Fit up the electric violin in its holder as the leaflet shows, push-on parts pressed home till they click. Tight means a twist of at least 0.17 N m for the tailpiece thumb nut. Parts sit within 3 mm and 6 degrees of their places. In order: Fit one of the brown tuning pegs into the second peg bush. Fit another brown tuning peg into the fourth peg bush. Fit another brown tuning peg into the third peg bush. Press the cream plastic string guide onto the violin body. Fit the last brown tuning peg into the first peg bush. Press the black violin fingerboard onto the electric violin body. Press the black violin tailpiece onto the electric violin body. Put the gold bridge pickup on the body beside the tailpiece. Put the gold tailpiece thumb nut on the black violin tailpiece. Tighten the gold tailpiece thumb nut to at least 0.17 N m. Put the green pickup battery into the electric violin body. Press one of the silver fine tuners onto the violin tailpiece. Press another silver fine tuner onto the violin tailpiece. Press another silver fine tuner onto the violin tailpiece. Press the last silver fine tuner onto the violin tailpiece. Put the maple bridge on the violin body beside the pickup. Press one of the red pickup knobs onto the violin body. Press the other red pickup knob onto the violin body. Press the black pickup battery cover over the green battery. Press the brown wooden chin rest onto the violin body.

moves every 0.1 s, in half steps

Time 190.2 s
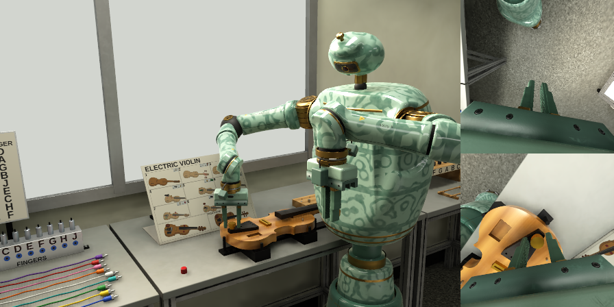C513 R493644604499600500400499499034e496570674 L549591484500600500553500415013e617547462

R500498500500392500500
R500498500500392498500
R502500500500390498500e491472489
R502500500500390498500
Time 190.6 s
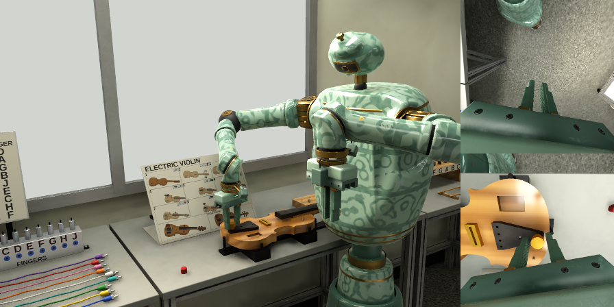C513 R493644604500600500432500426034e495565673 L549591484500600500553500415013e617547462

R500498502498392500500
R500498502498390500500
R500498502500390500500
R500498500500390498500
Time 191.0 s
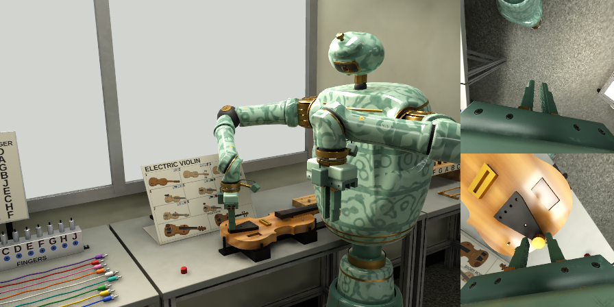C513 R492644605500600500507500400034e494561671 L549591484500600500553500415013e617547462

R500500498500390498500
R502500500500394500500
R502500502500420500500
R500500500500450500500
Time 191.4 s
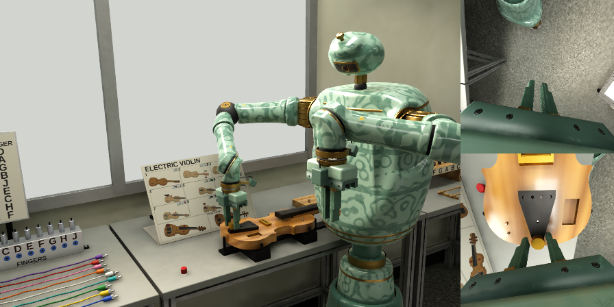C513 R493644605500600500568500426034e493557669 L549591484500600500553500415013e617547462

R500500500500476500500
hold
hold
hold
R500498500500500500466
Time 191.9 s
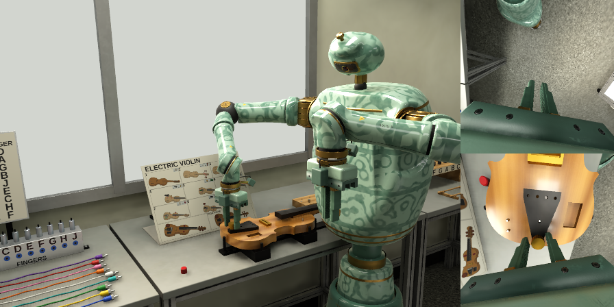C513 R493644604500600500572500431034e493556669 L549591484500600500553500415013e617547462

hold
hold
hold
R500500500500524500500
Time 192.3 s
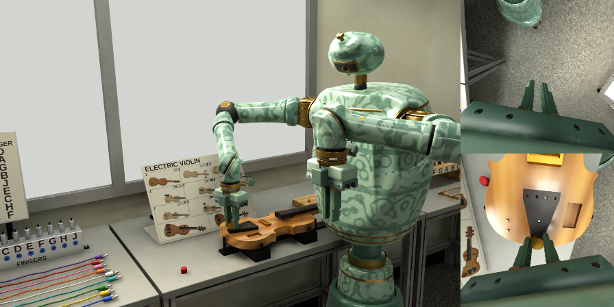C513 R493644604500600500572500431023e493556669 L549591484500600500553500415013e617547462

R500500500500568500500
R500500500500600500500
R500500500502610502500
R500500500502610502500
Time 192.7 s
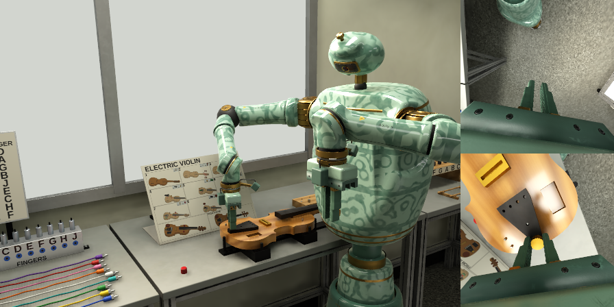C513 R493644604500600500507500400023e493560671 L549591484500600500553500415013e617547462

R500500500502610500500
R500500502500610500500
R500500502500610500500
R500498502502610500500
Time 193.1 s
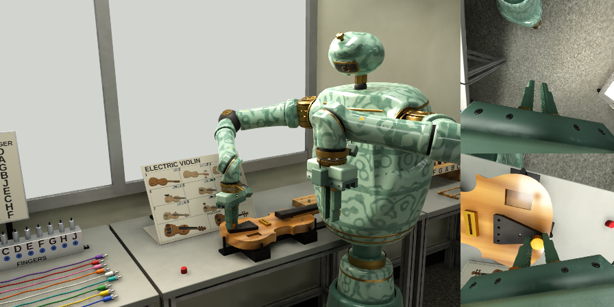C513 R493644604500600500432500426023e495565673 L549591484500600500553500415013e617547462

R500498502502610500500
R502498502502610500500
R502498502502610500500
R502498502502610500500
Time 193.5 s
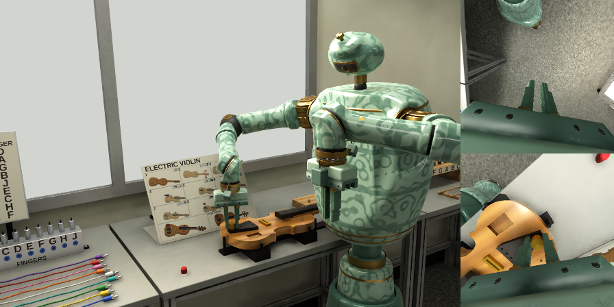C513 R492644604500600500400500499023e496569674 L549591484500600500553500415013e617547462

R502498502502610500500
R504498503502610500500
R504498503502610500500
R504498503502610500500e506516503
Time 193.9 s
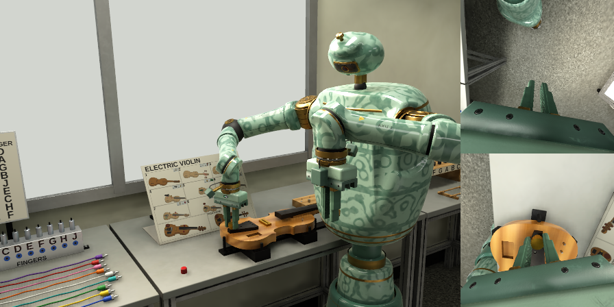C513 R492644604500600500431500572023e498574675 L549591484500600500553500415013e617547462

R504498501502610500500
R504498501502610500500
R504498501502610500500
R504498501502610500500
